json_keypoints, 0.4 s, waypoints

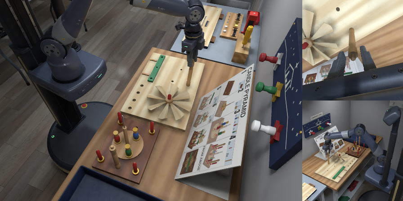R 593 262 168, 14 -2 -99, 7 100 -1, 34. Base. Camera 811 -456 774, -33 55 -77, 86 51 0
{"arm": {"points": [577.2, 264.5, 287.3, 591.5, 235.5, 168.6, 595.4, 289.2, 168.2]}, "base": [0.0, 0.0, 0.000]}

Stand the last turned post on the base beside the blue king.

{"arm": {"points": [579.9, 264.0, 262.9, 594.5, 234.9, 144.3, 599.2, 288.6, 144.0]}, "base": [0.1, 0.1, 0.000]}
